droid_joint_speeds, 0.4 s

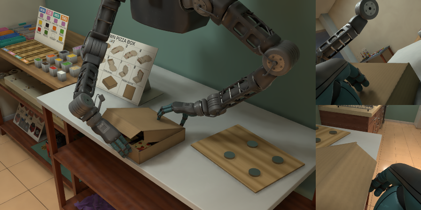R joints 26 3 -53 65 67 -69 -41, 358 104 924, -45 2 -89, 10 99 -2, 87, tips 18 -4 125, 22 97 126, 4 98 125, -13 99 121. L joints -20 64 -72 112 52 33 -36, 99 126 932, 25 -46 -85, -52 68 -52, 87, tips 13 3 125, 21 -99 125, 4 -98 125, -13 -99 122. Torso joints 593. Base. Camera 1133 1084 1793, -62 -62 -49, -71 71 0

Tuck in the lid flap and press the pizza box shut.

[-0.09, 0.27, -0.13, 0.81, -0.51, 0.16, 0.36, 0.08, -0.007, -0.001, -0.001, 0.000, 0.000, 0.000, 0.000, 0.000, 0.000, 0.000, 0.000, 0.000, 0.01, 0.00, -0.01, 0.00, -0.02, -0.01, 0.03, 0.11, 0.000, 0.000, 0.000, 0.000, 0.000, 0.000, 0.000, 0.000, 0.000, 0.002, 0.002, 0.001, 0.000, 0.000, 0.000, 0.000]
